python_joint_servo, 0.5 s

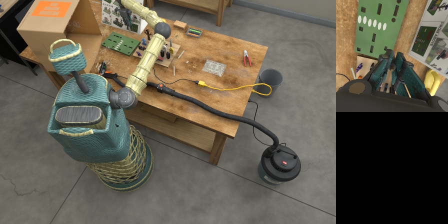R joints 112 31 74 79 -71 -89 -18, 866 -140 1069, -1 0 -100, 89 -45 -1, 11. Torso joints 588. Base. Camera -813 -590 2486, 50 6 -86, 2 -100 -6
arm.servo_j([1.946, 0.538, 1.290, 1.380, -1.235, -1.560, -0.306])
arm.gripper.move(0.011)
torso.move(0.588)
base.move(0.000, 0.000, 0.000)

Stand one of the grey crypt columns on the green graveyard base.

arm.servo_j([1.898, 0.396, 1.297, 1.283, -1.235, -1.527, -0.257])
arm.gripper.move(0.007)
